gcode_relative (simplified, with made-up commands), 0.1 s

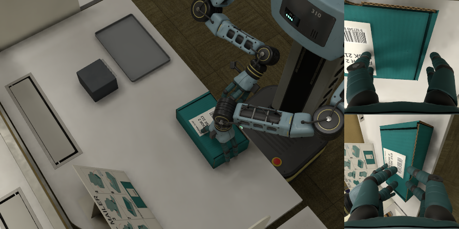R 377 -41 863, 72 -3 -69, -69 3 -72, 18, tips 18 -16 131, 19 18 131, -19 16 131, -19 -16 131. L 495 43 829, 0 0 -100, 7 100 0, 112, tips 18 66 131, 19 -70 129, -19 -72 128, -19 66 131. Base. Camera 1069 491 2316, -31 -38 -87, -76 65 -2

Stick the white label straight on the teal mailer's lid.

T1 G91 G1 X10.8 Y-17.9 Z5.3 A0.1 B-0.1 C-0.3 S16.2
T2 G91 G1 X-0.1 Y0.0 Z2.2 A0.0 B0.0 C0.0 S104.1
T2 M100 (middle) 0.0 1.0 0.0
